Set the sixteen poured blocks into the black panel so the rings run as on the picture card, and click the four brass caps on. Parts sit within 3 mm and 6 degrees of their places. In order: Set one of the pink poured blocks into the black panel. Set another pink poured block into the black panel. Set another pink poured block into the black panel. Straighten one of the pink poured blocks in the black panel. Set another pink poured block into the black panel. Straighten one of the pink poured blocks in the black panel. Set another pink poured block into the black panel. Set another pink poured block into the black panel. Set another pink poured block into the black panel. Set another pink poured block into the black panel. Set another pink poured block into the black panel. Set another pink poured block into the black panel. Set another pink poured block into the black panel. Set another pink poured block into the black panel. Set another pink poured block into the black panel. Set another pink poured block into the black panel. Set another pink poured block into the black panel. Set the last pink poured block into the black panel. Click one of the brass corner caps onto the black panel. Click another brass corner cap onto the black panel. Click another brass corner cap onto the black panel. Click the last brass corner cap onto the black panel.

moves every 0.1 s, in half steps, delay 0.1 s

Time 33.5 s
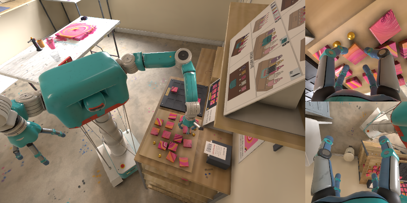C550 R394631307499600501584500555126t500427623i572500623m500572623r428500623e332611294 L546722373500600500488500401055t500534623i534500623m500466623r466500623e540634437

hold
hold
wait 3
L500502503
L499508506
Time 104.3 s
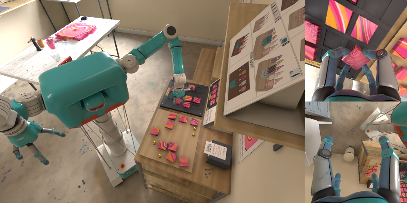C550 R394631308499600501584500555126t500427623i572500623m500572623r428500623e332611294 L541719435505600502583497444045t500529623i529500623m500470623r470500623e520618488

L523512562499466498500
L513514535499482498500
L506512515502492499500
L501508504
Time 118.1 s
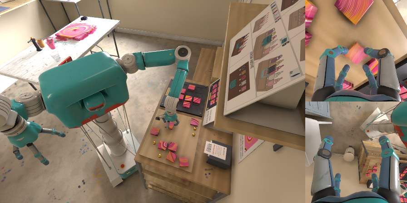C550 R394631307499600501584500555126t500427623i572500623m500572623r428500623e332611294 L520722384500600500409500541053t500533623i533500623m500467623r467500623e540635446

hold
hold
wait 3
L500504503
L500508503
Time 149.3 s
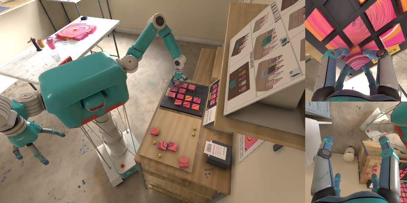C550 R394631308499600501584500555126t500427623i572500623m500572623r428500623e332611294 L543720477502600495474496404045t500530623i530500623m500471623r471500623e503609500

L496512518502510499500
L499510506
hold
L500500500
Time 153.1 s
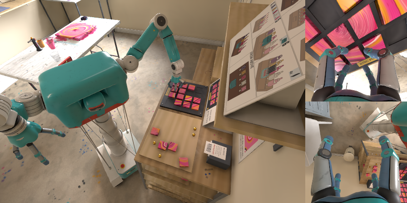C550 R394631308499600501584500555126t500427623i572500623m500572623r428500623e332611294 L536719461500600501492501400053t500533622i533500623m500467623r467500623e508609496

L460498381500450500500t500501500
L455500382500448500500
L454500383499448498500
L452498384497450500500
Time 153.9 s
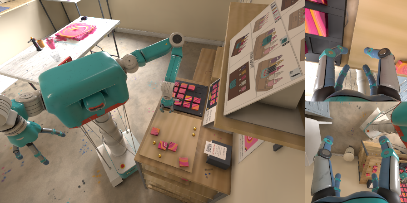C550 R394631308499600501584500555126t500427623i572500623m500572623r428500623e332611294 L513719406500600500566500425054t500534622i534500623m500467623r466500623e537633462

L438500389499450498500
L437502395500452500500
L445504409498458501500
L455504429498466501500
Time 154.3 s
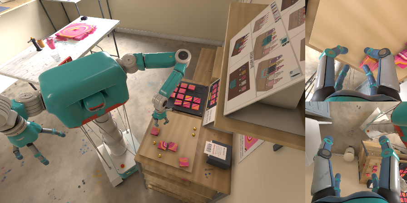C550 R394631307499600501584500555126t500427623i572500623m500572623r428500623e332611294 L500720382500600500589500454054t500534622i534500623m500467623r466500623e540643435

L470506455500478500500e493518443
L485506479499490498500e496506471
L495504494
L497502500
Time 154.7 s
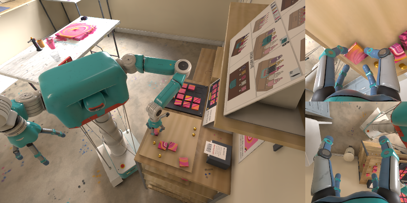C550 R394631307499600501584500555126t500427623i572500623m500572623r428500623e332611294 L495722373500600500594500466054t500534622i534500623m500467623r466500623e539646427

hold
hold
hold
hold
hold
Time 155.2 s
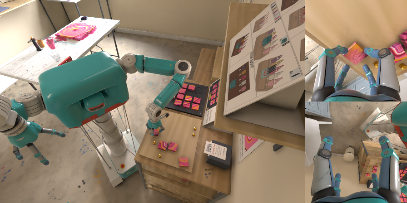C550 R394631307499600501584500555126t500427623i572500623m500572623r428500623e332611294 L495722373500600500594500466054t500534622i534500623m500467623r466500623e538646427

L500502503
L501508504
L500514503
L500516503
L501514502
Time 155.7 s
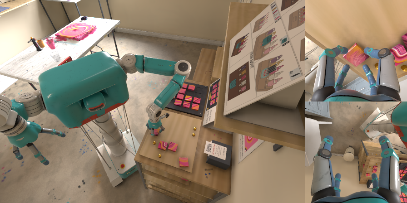C550 R394631307499600501584500555126t500427623i572500623m500572623r428500623e332611294 L495725373500600500594500466054t500534622i534500623m500467623r466500623e538648427

L500510500
L498504501
hold
hold
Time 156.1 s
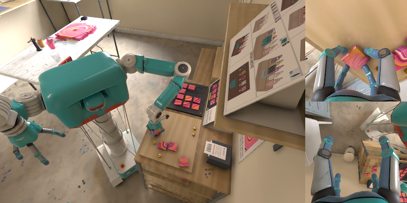C550 R394631307499600501584500555126t500427623i572500623m500572623r428500623e332611294 L495727373500600500594500466054t500534622i534500623m500467623r466500623e538649427

hold
Lt500496500i496500500m500504500r504500500
hold
Lm500504500r504500500
Lt500497500i496500500m500502500r505500500
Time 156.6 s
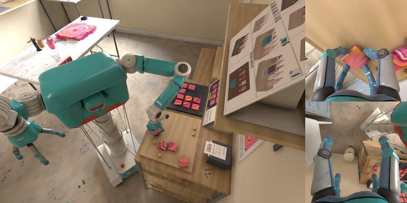C550 R394631307499600501584500555126t500427623i572500623m500572623r428500623e332611294 L495727373500600500594500466048t500531623i531500623m500469623r469500623e538649427

Lt500501501i496500501m500499500r499500500
Lt500499500i498500500m500503499r503500499
Lt500495499i493500498m500509498r508500498
Lt500491497i488500496m500514496r514500496
L498494501i487500496m500514496r514500496
L498484501t500492497i488500496
L502470503
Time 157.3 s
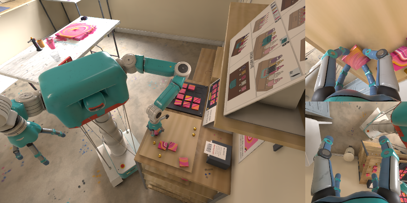C550 R394631307499600501584500555126t500427623i572500623m500572623r428500623e332611294 L495727373500600500594500466045t500529623i529500623m500471623r470500623e538649427

L506462508500504500500
L519464523501514502500
L537474547501526502500
L559484571501536502500
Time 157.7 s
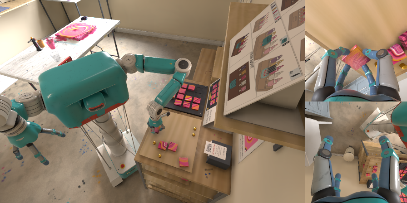C550 R394631307499600501584500555126t500427623i572500623m500572623r428500623e332611294 L497720376500600500592500462045t500529623i529500623m500471623r470500623e539644431

L573492590501546502500
L581496600501554502500
L583498603503556500500
L586498603504556502500
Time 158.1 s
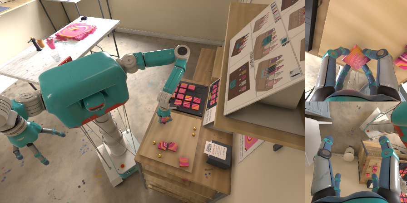C550 R394631308499600501584500555126t500427623i572500623m500572623r428500623e332611294 L512719393499600501575501434045t500529623i529500623m500471623r470500623e539636454

L586496603502558503500
L585496602501558502500
L583496600501556502500
L585496602502556503500
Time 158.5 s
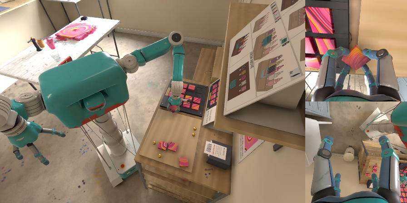C550 R394631308499600501584500555126t500427623i572500623m500572623r428500623e332611294 L531719416499600503541503409045t500529623i529500623m500471623r470500623e531626476

L585498602502558503500
L583500600501558504500
L583502600501556504500
L577504592501552502500
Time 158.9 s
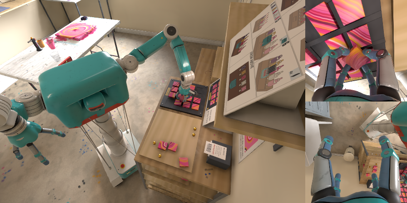C550 R394631308499600501584500555126t500427623i572500623m500572623r428500623e332611294 L550719437497600504500504400045t500529623i529500623m500471623r470500623e524620485

L564510577501544502500
L545512554501532502500
L525514531500520500500
L511512515500510500500
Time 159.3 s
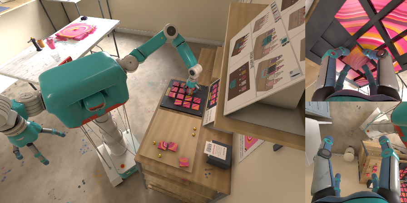C550 R394631308499600501584500555126t500427623i572500623m500572623r428500623e332611294 L565721454497600506468505405045t500529623i529500623m500471623r470500623e523620485

L502510506
hold
L500500500
hold
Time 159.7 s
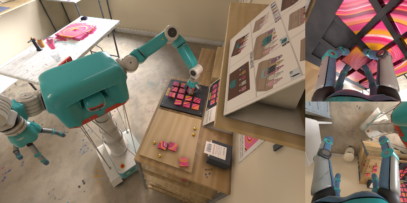C550 R394631308499600501584500555126t500427623i572500623m500572623r428500623e332611294 L566724456498600506464504407045t500529623i529500623m500471623r470500623e524621485

hold
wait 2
L497502500
L497506500
L498508501
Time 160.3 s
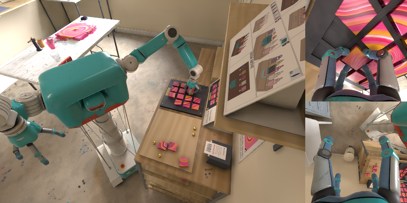C550 R394631308499600501584500555126t500427623i572500623m500572623r428500623e332611294 L566725456498600506464505407045t500529623i529500623m500471623r470500623e525622484

L500506500
L500504497
L502502496497500500500
L500502500493500498500
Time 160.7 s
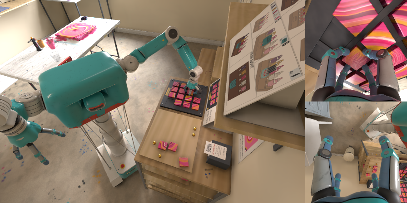C550 R394631308499600501584500555126t500427623i572500623m500572623r428500623e332611294 L566727455498600505464504407045t500529622i529500623m500471623r470500623e525623484

L498504504489500495500
L498502504492500496500t500493498m501514495r514500495
hold
hold
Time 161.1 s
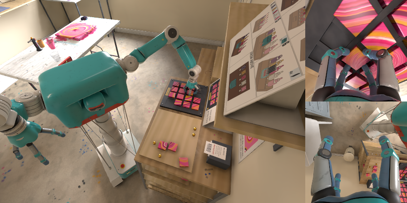C550 R394631307499600501584500555126t500427623i572500623m500572623r428500623e332611294 L566727456500600500464500407045t500529623i529500623m500471623r471500623e524622485

Lt500495499i491500498m501510497r510500497
Lt500498499i497500499m500503499r503500499
Lt500501500i501500500m500499500r499500500
Lt500502500i502500500m500498500r498500500
hold
L498496501
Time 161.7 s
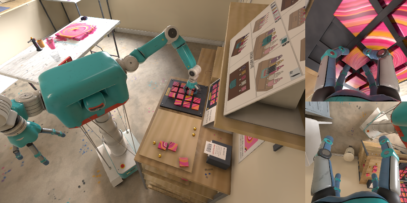C550 R394631307499600501584500555126t500427623i572500623m500572623r428500623e332611294 L566727456500600500464500407049t500531623i531500623m500469623r469500623e524622485

L498492501
L498484501
L500478500
L498472494m500499500r499500500
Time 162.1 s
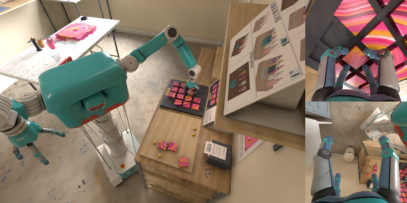C550 R394631308499600501584500555126t500427623i572500623m500572623r428500623e332611294 L566726456500600500464500407050t500532623i532500623m500469623r469500623e524621485

L497470482500498500500i501500500
L491476457500496500500t500501500
L484484427500496500500
L475492399500494500500
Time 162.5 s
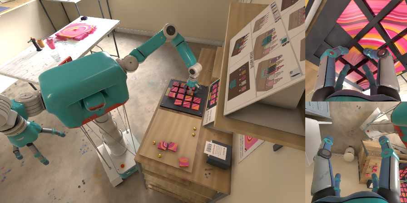C550 R394631308499600501584500555126t500427623i572500623m500572623r428500623e332611294 L565720449500600500466500406051t500532623i532500623m500468623r468500623e523620485

L472498384500492500500
L470498375500490500500
L471498372500490500500
L471498372498490501500
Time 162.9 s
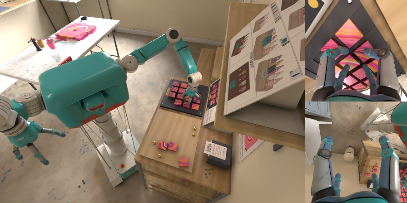C550 R394631308499600501584500555126t500427623i572500623m500572623r428500623e332611294 L559720426500600500471500404051t500533623i533500623m500468623r468500623e529625479

L471500372498492501500e538538420
L470500375500492500500
L469498374499490498500
L469498374499490498500
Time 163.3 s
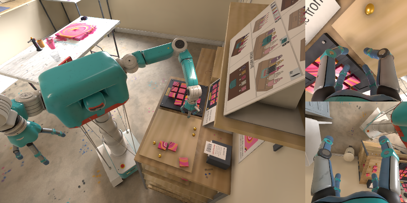C550 R394631307499600501584500555126t500427623i572500623m500572623r428500623e332611294 L552720394500600500478500402051t500533623i533500623m500468623r468500623e539636456

L472498374500492500500
L472498374500492500500
L469498374500492500500
L469498374499492498500
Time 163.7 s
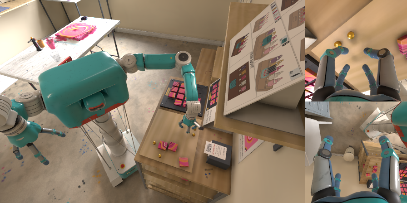C550 R394631307499600501584500555126t500427623i572500623m500572623r428500623e332611294 L545720366500600500485500401051t500533623i533500623m500468623r468500623e539644432

L469498374499490498500
L470498375499490498500
L470500378497492500500
L473502396498494501500
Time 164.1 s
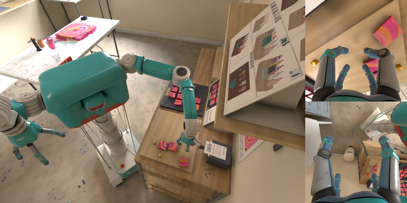C550 R394631307499600501584500555126t500427623i572500623m500572623r428500623e332611294 L539720341500600501491501400051t500533623i533500623m500468623r468500623e534649412

L480504418500494500500
L488504449
L494504475499498498500
L500502493
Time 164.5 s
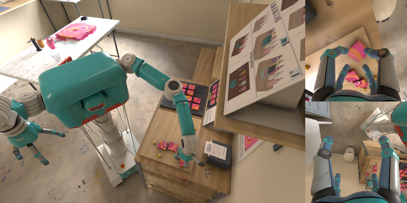C550 R394631307499600501584500555126t500427623i572500623m500572623r428500623e332611294 L534721323499600501495501400051t500533623i533500623m500468623r468500623e522653393

L500502500
hold
hold
hold
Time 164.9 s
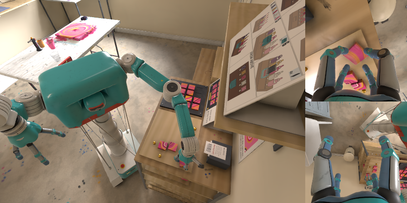C550 R394631307499600501584500555126t500427623i572500623m500572623r428500623e332611294 L534722322500600500496500400051t500533623i533500623m500468623r468500623e520653391

hold
hold
hold
L500500503t500502500i502500500m500498500r498500500
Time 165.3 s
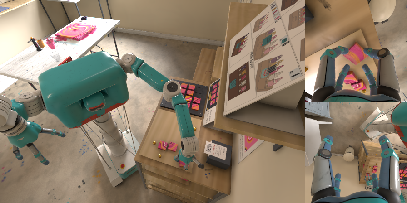C550 R394631307499600501584500555126t500427623i572500623m500572623r428500623e332611294 L534722322500600500496500400051t500533623i533500623m500468623r468500623e520653391

L500506503
L500514503500502500500
L498518501
L498514501
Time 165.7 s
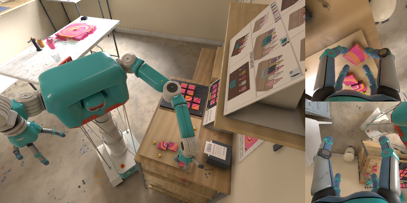C550 R394631307499600501584500555126t500427623i572500623m500572623r428500623e332611294 L534724322500600500495500400055t500534623i534500623m500466623r466500623e520654391

L498508501
L501504502
hold
L498496501
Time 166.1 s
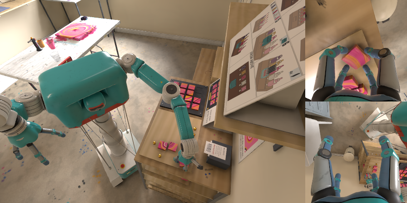C550 R394631307499600501584500555126t500427623i572500623m500572623r428500623e332611294 L534727322500600500495500400055t500535623i534500623m500466623r466500623e519656391

hold
Lt500497500i496500500m500504500r504500500
Lt500496500i495500500
Lt500496500i495500500m500504500r504500500
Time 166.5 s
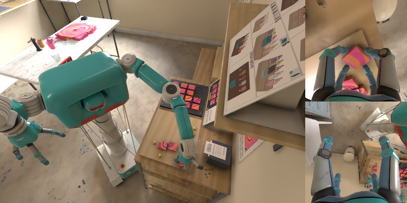C550 R394631307499600501584500555126t500427623i572500623m500572623r428500623e332611294 L534727322500600500495500400054t500534623i534500623m500467623r467500623e519656391

Lt500496500i495500500m500504500r504500500
Lt500501500i500500499m500504500r501500500
Lt500498500i496500499m500504499r504500499
Lt500494498i490500497m500508497r509500497
Lt500490497i485500496m500513496r514500496
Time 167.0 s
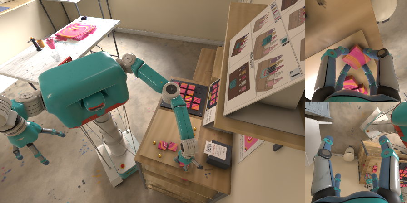C550 R394631307499600501584500555126t500427623i572500623m500572623r428500623e332611294 L534727322500600500495500400047t500531623i530500623m500471623r470500623e519656391

Lm500512496r513500496
L498488501
L500476503
L503466508499498498500
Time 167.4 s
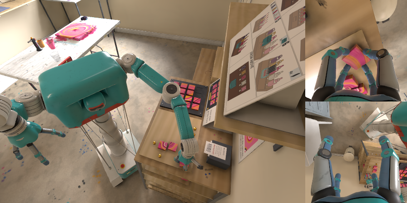C550 R394631307499600501584500555126t500427623i572500623m500572623r428500623e332611294 L534725322500600500495500400045t500530623i529500623m500471623r471500623e520655391

L506462518500494500500
L515468544500488500500
L522478571498482501500
L532490598500474503500
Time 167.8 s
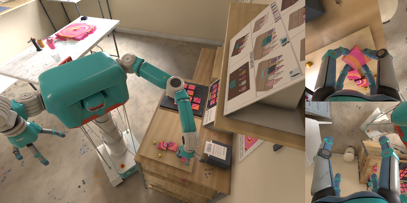C550 R394631307499600501584500555126t500427623i572500623m500572623r428500623e332611294 L538719331500600499504499400045t500530623i529500623m500471623r471500623e528650402

L541494616500468503500
L542496621501466502500
L541496624501466502500e532474608
L541496624500466503500
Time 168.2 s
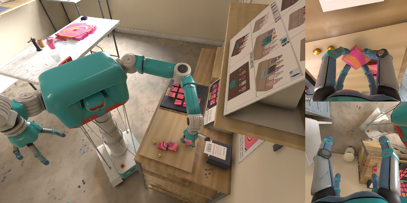C550 R394631307499600501583500555126t500427623i572500623m500572623r428500623e332611294 L547718357499600499529500404045t500530623i529500623m500471623r471500623e538645427

L544498624500466503500
L544498624501466502500
L543496622501466502500
L542496625501466502500
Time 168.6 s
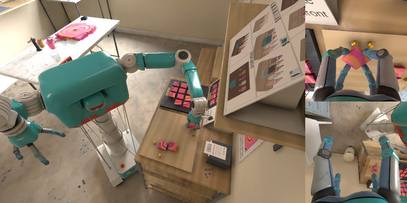C550 R394631307499600501584500555126t500427623i572500623m500572623r428500623e332611294 L557719384497600499553500415045t500530623i529500623m500471623r471500623e540639450

L542496625500466503500
L542496621500466503500
L543496622501466502500
L543496622501466502500
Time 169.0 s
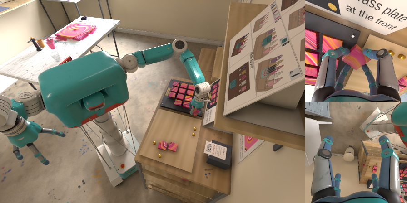C550 R394631308499600501584500555126t500427623i572500623m500572623r428500623e332611294 L567719410496600498573501432045t500530623i529500623m500471623r471500623e535633468

L544496624501466502500
L542500621501466502500
L540504619501468502500
L536508603501472502500
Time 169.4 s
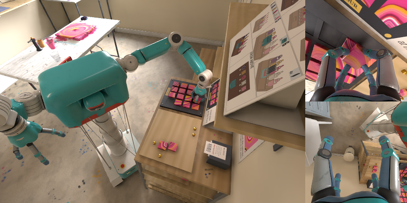C550 R394631308499600501584500555126t500427623i572500623m500572623r428500623e332611294 L577719437495600497588503453045t500530623i529500623m500471623r471500623e531628478

L529512583501478502500
L517514554503486500500
L509514526502492499500i487501495r512501496
L502510509i487501495r512501496
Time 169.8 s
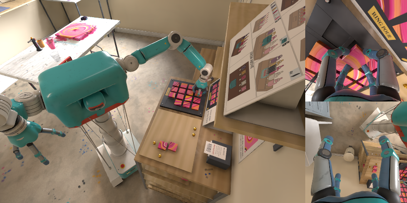C550 R394631308499600501584500555126t500427623i572500623m500572623r428500623e332611294 L581723450495600498593504464045t500530623i529500623m500471623r471500623e530629479

L500506503500500500500i487501495r512501496
Li487501496r512501496
Li487501496r512501496
Li487501496r512501496
Li487501496r512501496
Li487501496r512501496
Li487502496r512502496
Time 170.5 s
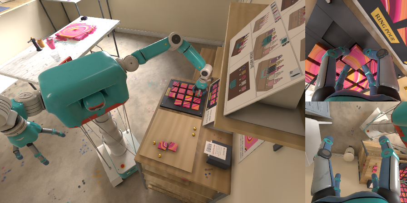C550 R394631308499600501584500555126t500427623i572500623m500572623r428500623e332611294 L581724450495600498593504464045t500530623i529500623m500471623r471500623e530630479

Li487502496r512502496
Li487502496r512502496
L498500501i487502496r512502496
L498504501i487502496r512502496
L497506500i487502496r512502496
L497506500i487502496r512502496
L498506501i487502496r512502496
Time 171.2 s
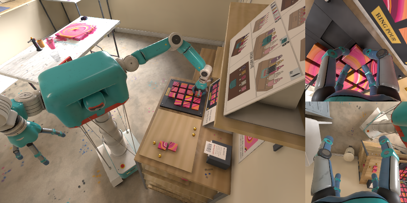C550 R394631308499600501584500555126t500427623i572500623m500572623r428500623e332611294 L581725450495600498593504464045t500530623i529500623m500471623r471500623e531630478

L501504504i487502496r512502496
L502502503500500497500i487502496r512502496
L500504503502500493500i487502496r512502496
L496504501506500491500i487502496r512502496
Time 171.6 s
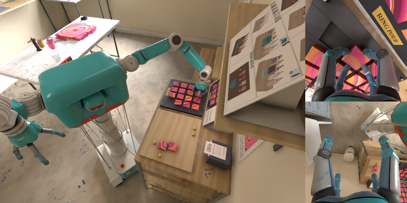C550 R394631308499600501584500555126t500427623i572500623m500572623r428500623e332611294 L581727450497600498593502464045t500530623i529500623m500471623r471500623e531630478

Li487502496r512502496
L499498498500500497500i487502496r512502496
Li487502496r512502496
Li487502496r512502496
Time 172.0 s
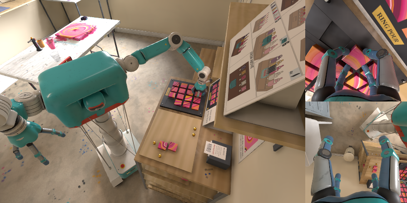C550 R394631308499600501584500555126t500427623i572500623m500572623r428500623e332611294 L581727450500600500593500464045t500530623i529500623m500471623r471500622e530630479

Lt500494498i490502497m500509497r509502497
L500500500t500498499i497501499m500503499r503501499
L502498499t500501500i501500500m500499500r499500500
L502496499t500502500i502500500m500498500r498500500
L502492499t500502500m500498500r498500500
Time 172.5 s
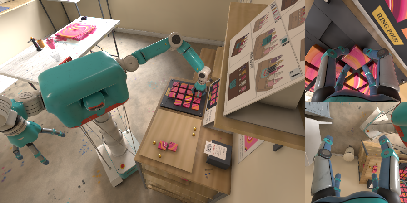C550 R394631308499600501584500555126t500427623i572500623m500572623r428500623e332611294 L581727450500600500593500464049t500532623i531500623m500470623r470500622e530630479

L500484500i501500500
L500478503
L500484503i501500500m500499500r499500500
Lm500498500r498500500
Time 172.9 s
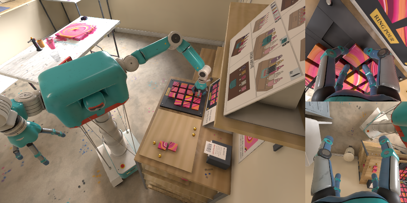C550 R394631307499600501584500555126t500427623i572500623m500572623r428500623e332611294 L581724450500600500593500464051t500533623i532500623m500468623r468500622e530629479

Li501500500
Li501500500
L499496498t500505500i505500500m500495500r495500500
L496492495t500513500i513500500m500487500r487500500
L491488487t500520500i520500500m500480500r480500500
